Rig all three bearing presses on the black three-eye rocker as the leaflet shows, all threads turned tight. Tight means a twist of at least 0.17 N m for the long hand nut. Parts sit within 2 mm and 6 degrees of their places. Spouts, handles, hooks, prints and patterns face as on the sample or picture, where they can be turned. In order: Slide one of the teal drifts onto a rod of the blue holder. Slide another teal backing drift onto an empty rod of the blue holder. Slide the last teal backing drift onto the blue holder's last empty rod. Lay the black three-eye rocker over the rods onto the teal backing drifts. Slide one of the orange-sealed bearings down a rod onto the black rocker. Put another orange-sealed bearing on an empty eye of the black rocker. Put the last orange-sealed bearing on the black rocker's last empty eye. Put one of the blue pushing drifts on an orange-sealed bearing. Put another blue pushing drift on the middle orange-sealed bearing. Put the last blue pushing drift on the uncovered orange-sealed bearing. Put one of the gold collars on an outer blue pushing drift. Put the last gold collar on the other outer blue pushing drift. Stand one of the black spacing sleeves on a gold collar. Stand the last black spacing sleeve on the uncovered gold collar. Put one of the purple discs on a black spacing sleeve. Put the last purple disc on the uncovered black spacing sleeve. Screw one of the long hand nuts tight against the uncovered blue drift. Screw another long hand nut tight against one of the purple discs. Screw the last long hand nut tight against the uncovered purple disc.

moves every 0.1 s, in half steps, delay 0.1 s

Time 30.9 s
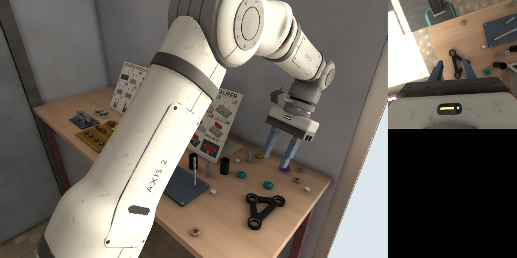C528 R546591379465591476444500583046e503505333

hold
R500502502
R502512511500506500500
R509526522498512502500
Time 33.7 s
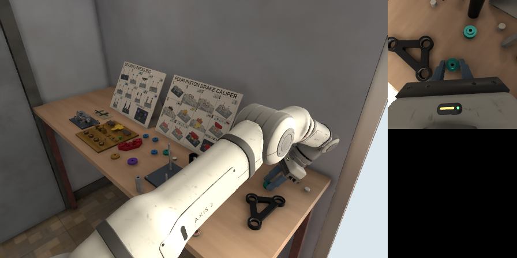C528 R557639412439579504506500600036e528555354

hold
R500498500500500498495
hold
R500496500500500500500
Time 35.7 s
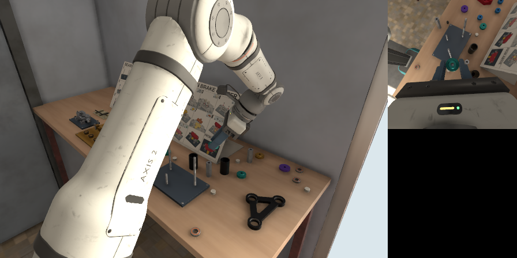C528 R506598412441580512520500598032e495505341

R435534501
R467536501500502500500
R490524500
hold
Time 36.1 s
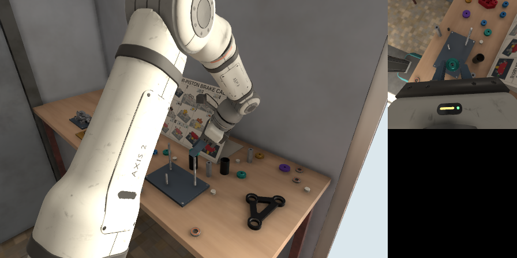C528 R494605413441580514523500597032e489502341

hold
R500500500
R502502500
R502510500
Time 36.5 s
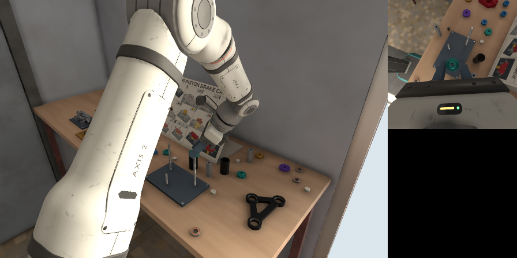C528 R494605412441580514523500597032e489503342

R502518500
R502530500
R500542500
R500560500
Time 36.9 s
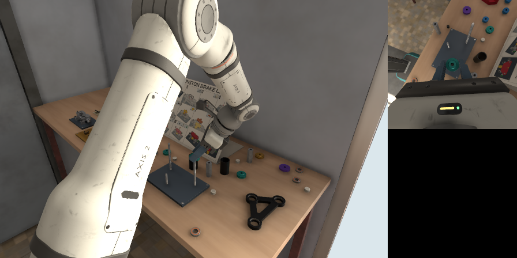C528 R494609413441580514523500597032e490504343

R500576500
R500584500
R500584498
R500572498
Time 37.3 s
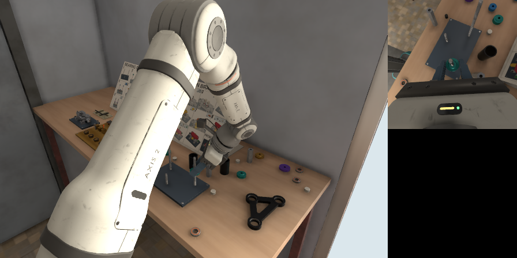C528 R494625413441580514523500597032e494511349

R500554498
R500534500
R500520500
R500508500
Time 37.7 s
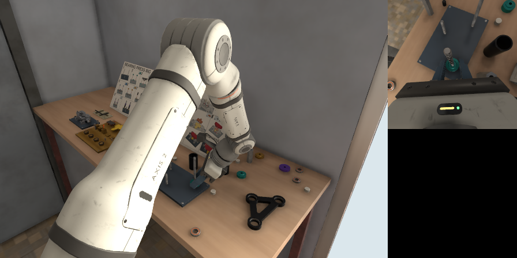C528 R494636413441580514523500597032e497517354

hold
hold
R500500500500500500511
hold
hold
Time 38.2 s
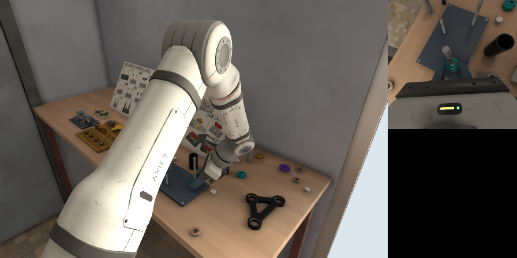C528 R494636413441580514523500597035e497518355

hold
R498490498
R500470498
R507442497
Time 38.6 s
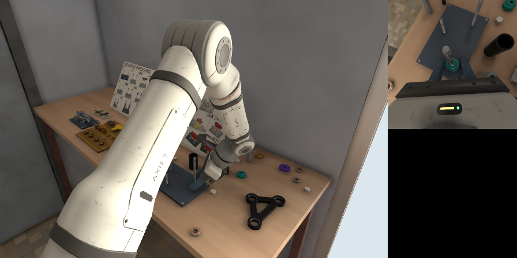C528 R494636413441580514523500597043e497518354

R521418497500500498500
R544418493499498496500
R573436490499498496500
R594464495500494500504
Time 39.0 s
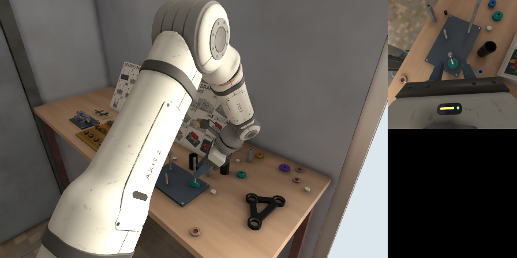C528 R499622412442581514523500597043e495510348

R602484511501490504500
R600506533501486506500
R596522555499484506500
R589540564500484502500
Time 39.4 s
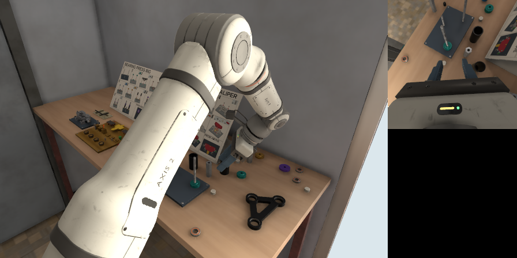C528 R518617414440580510517500599047e505518349

R579558562500486498500
R559564544501490496500
R534558526
R512538510
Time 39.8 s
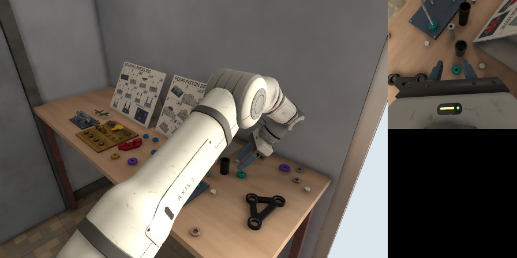C528 R535627425440580504507501600047e515542359

R502516502
R500504500
hold
hold
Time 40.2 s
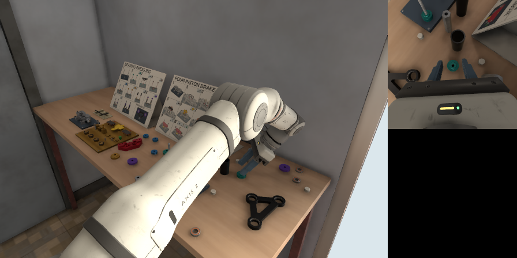C528 R537633427440580504506500600047e517547361

R500512500
R500526500
R500532500
R500524500500500500495
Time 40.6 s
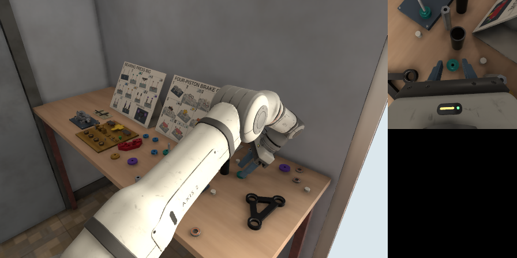C528 R537636427440580504507500600047e517548361

R498514500
hold
R500500500500500500495
hold
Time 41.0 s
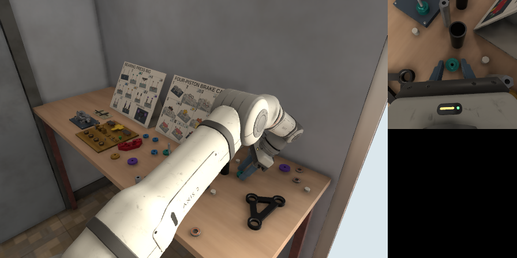C528 R537639427440580504507500600038e517550362

R500498500500500500495
hold
R500498500500500500495
hold
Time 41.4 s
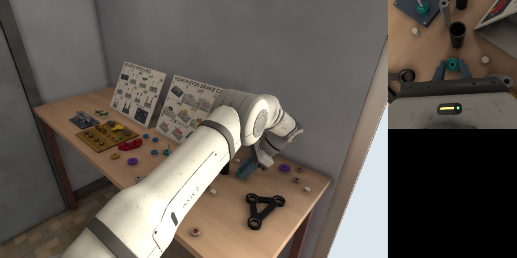C528 R537638427440580504507500600032e517550362

R500500498500500500495
R500496500
R500480500
R498458500500498500500
R495426495500496500500
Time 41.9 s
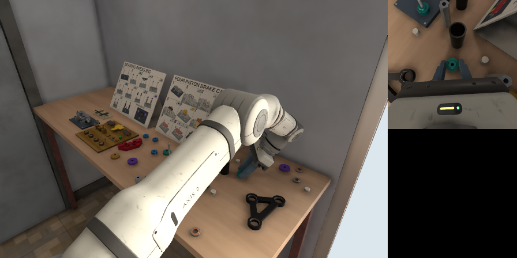C528 R537637427440580504507500600032e517550362

R491402492500494500500
R482386489500488500500
R469386481500478500500
R448398471500464500500
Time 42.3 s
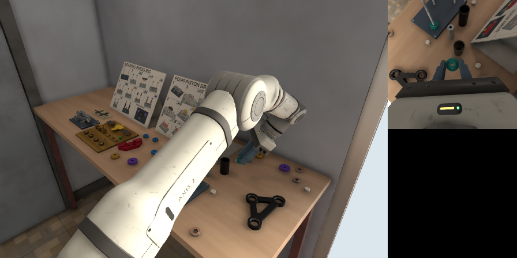C528 R535619425440580501502500600032e514539359

R431412464500450502500
R413434461498436502500
R403456461498426500500
R397476471500420500500
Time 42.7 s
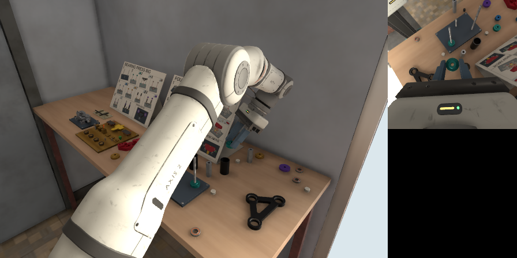C528 R522601419443580482470500595032e504526357

R400484481500416500500
R403492496498416500500
R410496507498416500500
R414500520498418500500
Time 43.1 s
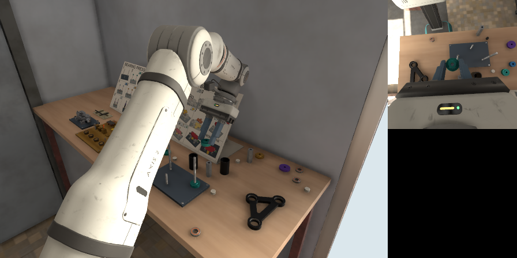C528 R502597415462580454423500563032e488520362

R418502531500418500500
R423504546500418500500
R430508557500420500500
R439518563500428500500
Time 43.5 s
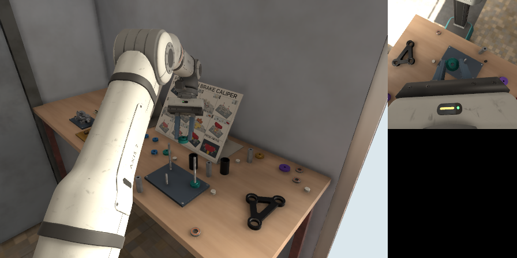C528 R485597421494580440400500510032e471523369

R449528560500438500500
R468534543500460500500
R484536524500480500500
R497524508500492500500
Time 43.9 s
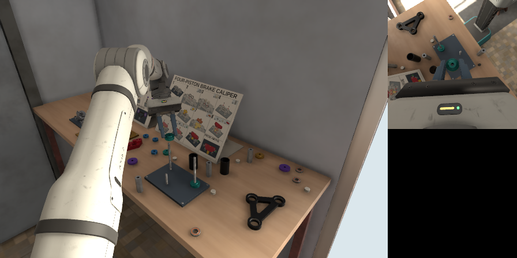C528 R474602432520579443406500467032e459532376

hold
R500500498502500500500
hold
hold
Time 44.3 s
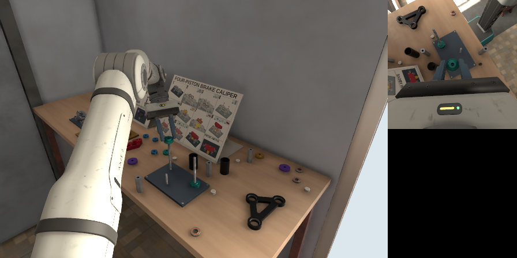C528 R474605433522579444407500464032e458534377

hold
R498508500
R498518500
R498532500
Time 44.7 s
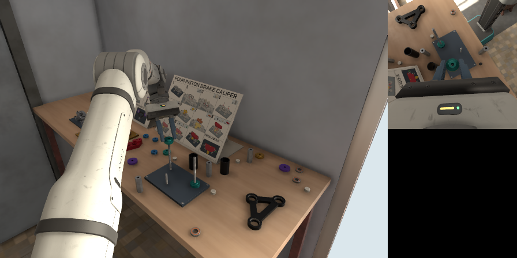C528 R474606433522580444407500464032e458534377

R500542502
R500562502
R500580500
R500586502
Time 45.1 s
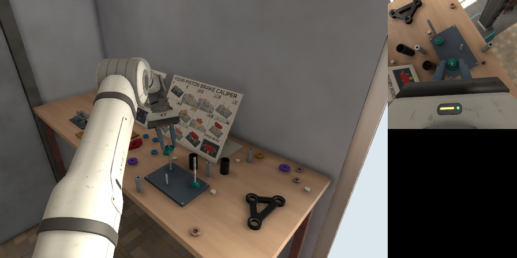C528 R474616433522580443407500464032e458538379

R500582502
R500570502
R500554502
R500534502
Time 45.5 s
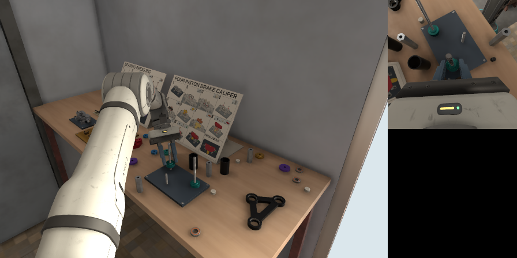C528 R474632433522579443407500464032e458546382

R500518502
R500508502
hold
hold
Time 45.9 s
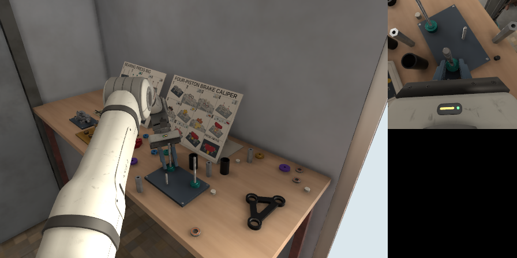C528 R474635433522579443407500464032e458549383

R500504500502500500511
hold
hold
hold
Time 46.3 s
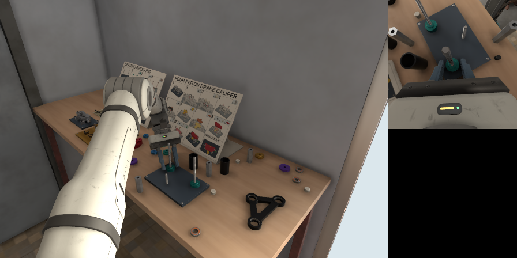C528 R474636433522579443407500464043e458549383

R500490500
R500476502
R496470513506510503500
R490476535517524505500
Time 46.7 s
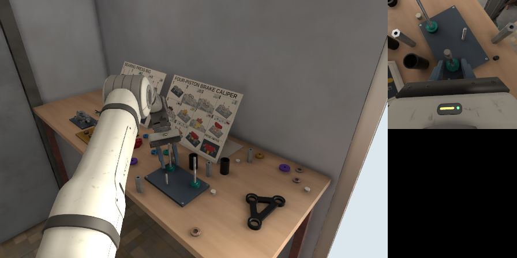C528 R474633434522580444407500464043e458547383

R484488558529542507500
R479498578539556507500
R480500586544564503504
R483500586547568500500
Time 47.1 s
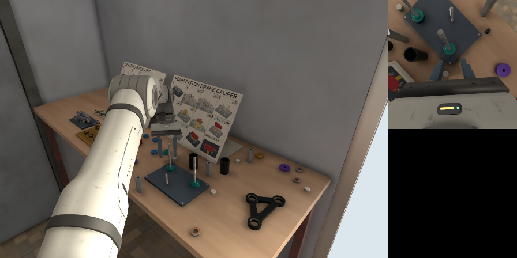C528 R470631446503591459400501495043e461547383

R487500579546570493500
R489500567544568489500
R489504551537558488500
R492506533526542488500
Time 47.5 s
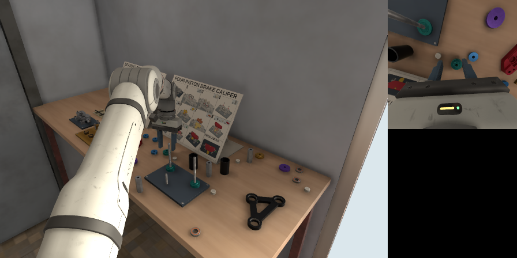C528 R468632460496599486407501537047e463543381

R497508520515526492500
hold
R500500502502502498500
hold
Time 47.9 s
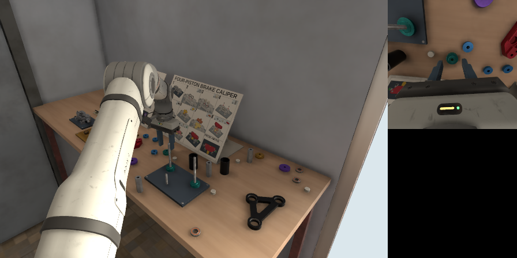C528 R467633465500600499417500556047e461539379

hold
R500516498
R500532498
R500538498
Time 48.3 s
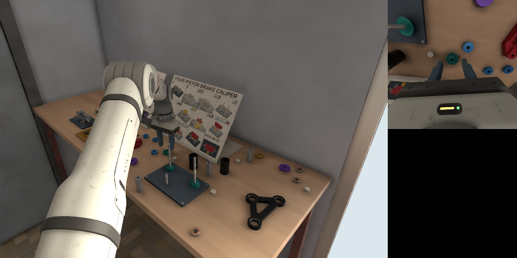C528 R467635465500600500417500556047e461539380

R500530500
R500516500
hold
hold
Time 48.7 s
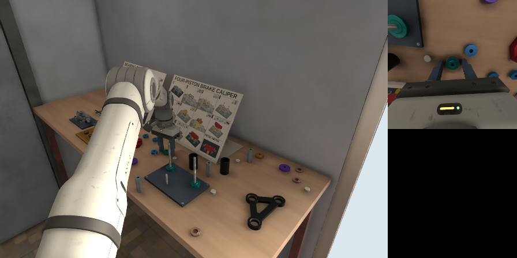C528 R467640465500600500417500555047e461542381

R498500500500500500460
R498500500500500500460
R500500500500500500460
R500498500500500500460
R500498500500500500466
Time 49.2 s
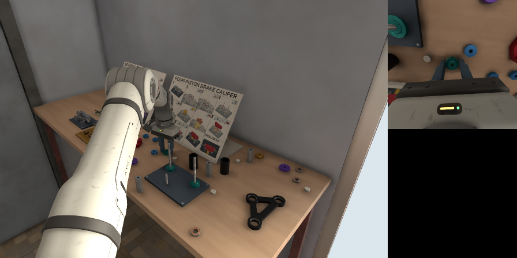C528 R467640465500600500417500555033e461543381

hold
R500496498
R500482498
R500460498
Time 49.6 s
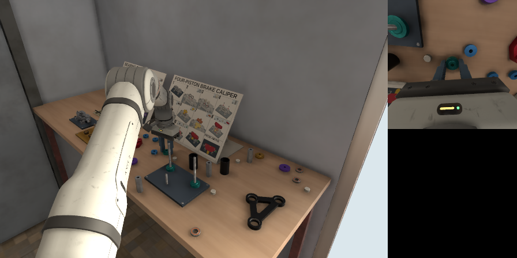C528 R467640465500600500417500555031e461542381

R500428498
R501400496
R500384490500498500500
R501382480
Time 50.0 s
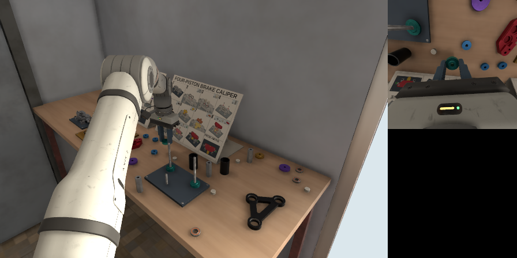C528 R467624464500600500417500555031e461536378

R504390466498496500500
R505400448498492500500
R507424424500488500500
R508450402500486500500
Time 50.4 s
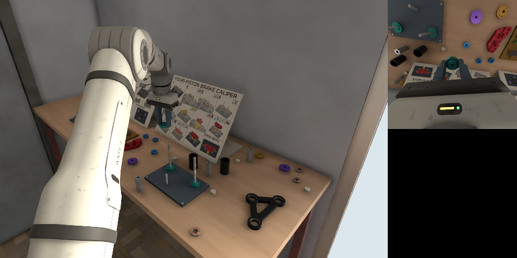C528 R468604458500600500415501553031e461521369

R511474386498484500500
R512492382498482500500
R512508382498482500500
R511524388500484500500
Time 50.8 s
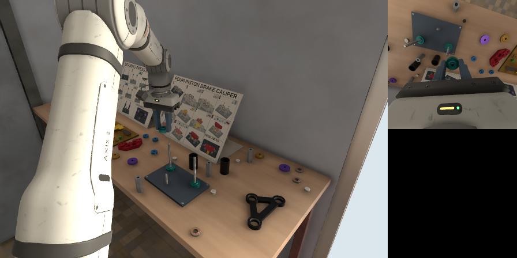C528 R470598436500600500410500543031e461503351

R509550410498486500500
R507576432498490500500
R505596460498494500500
R502600476500496500500
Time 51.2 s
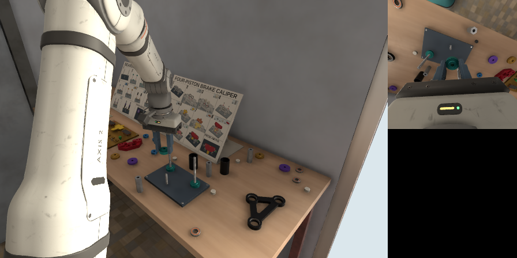C528 R472610416500600499406501533031e462496342

R500582490
R499556496
R500526500
R500508500
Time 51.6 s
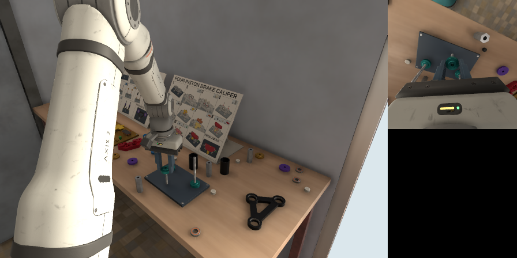C528 R472625414500600500405501532031e463501348

hold
hold
R500508500
R500518500
R500532500
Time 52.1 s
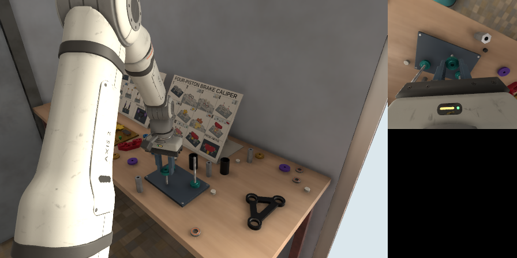C528 R472626414500600500405501532031e463502349

R500538500
R500544500
R500542500
R500532500
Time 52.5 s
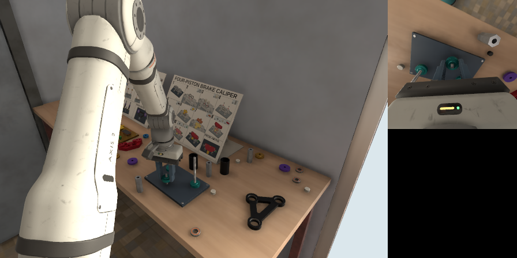C528 R472634414500600499405501532031e463505353

R500518500
R500508500
hold
hold
R500502500500500500512
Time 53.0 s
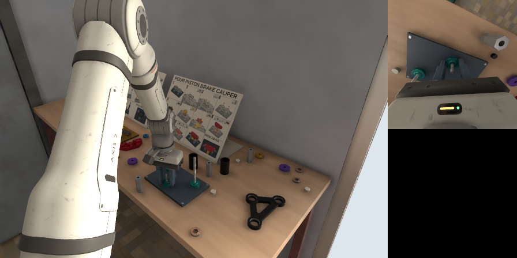C528 R472638414500600500405500532031e464507356

hold
hold
hold
hold
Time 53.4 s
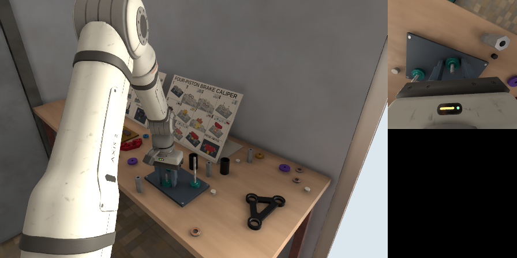C528 R472638414500600500405500532043e464508356

hold
R500488500
R500468500
R504440488500502500500
R513418474500504500500
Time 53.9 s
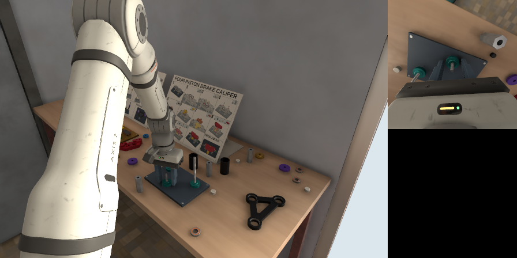C528 R472636414500600500405500532043e464506355

R531416448500510500500
R551432423500514500500
R570456408500518502500
R583474406498520500500
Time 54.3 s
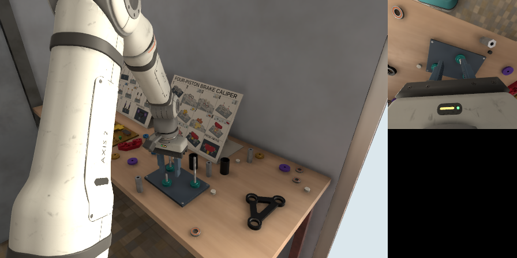C528 R478620405500600500407500537043e465496340

R595486415498522500492
R606494424498522500500
R614498436500522500500
R620500449498522500500
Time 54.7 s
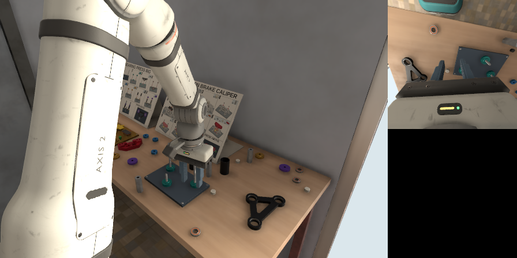C528 R496616387499600500414500551035e472490328

R626504464498522500500
R631508479498522498500
R633516494500522498500
R629526505500520498500
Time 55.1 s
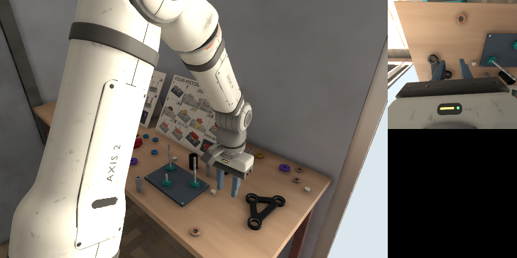C528 R521617379499600500423499564035e483492326

R615544513498518500500
R594566518498514498500
R564574515500508498500
R533568510500504498500
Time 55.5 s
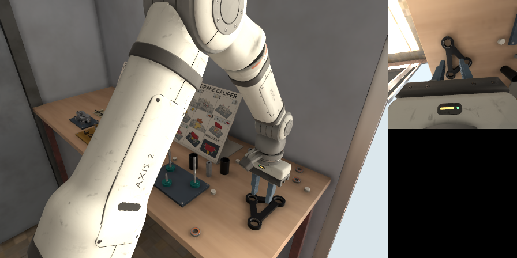C528 R544625381499600499432500573035e498502333

R512546504
hold
R500504500
hold
